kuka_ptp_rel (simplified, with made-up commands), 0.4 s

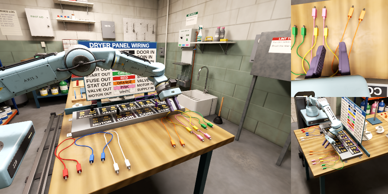R joints 3 66 9 42 -79 87 -106, 784 -129 98, 9 -67 -74, -99 -14 1, 30. Torso joints 447. Base. Camera 445 -574 358, 40 85 -35, 91 -42 1

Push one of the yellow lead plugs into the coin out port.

PTP_REL {A1 -0.25, A2 5.39, A3 -3.21, A4 -0.98, A5 -5.63, A6 -11.61, A7 5.58}
